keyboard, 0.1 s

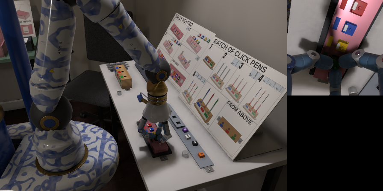R 35 564 658, 0 100 0, 99 0 13, 12, tips 0 -12 132, 13 7 133, -12 7 133. Camera 596, -1 52 86, 100 2 0

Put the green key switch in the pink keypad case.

> x12
